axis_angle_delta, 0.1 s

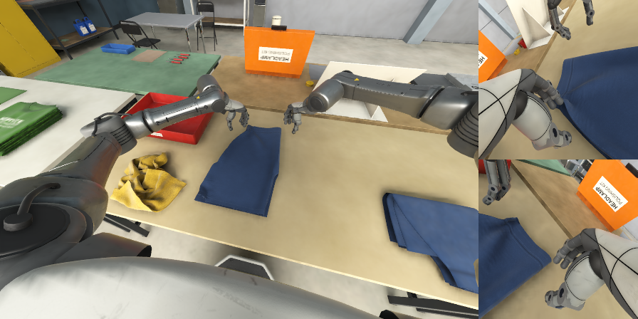R 739 -87 104, -1 0 -100, 92 40 -1, 50, tips 13 17 134, 25 84 135, 6 84 135, -11 85 131. L 710 156 85, -1 0 -100, -70 72 1, 50, tips 13 -17 134, 24 -83 136, 6 -84 136, -11 -84 131. Base. Head 13 52. Camera 131 17 586, 60 14 -79, 22 -98 0

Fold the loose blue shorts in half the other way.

right position: 2.3 1.8 -0.8; rotation: 0.33 -0.92 -0.20 0.5; thumb: 0.0 0.1 0.0; index: 0.0 -0.1 0.0; middle: 0.0 0.0 0.0; ring: 0.0 0.0 0.0
left position: 3.3 -2.9 0.2; rotation: 0.01 -0.05 1.00 8.0; gripper: 5.0; thumb: 0.0 0.0 0.0; index: 0.0 0.0 0.0; middle: 0.0 0.1 0.0; ring: 0.0 0.1 0.0
base: 0.0 0.0 0.0
head: -0.2 0.0
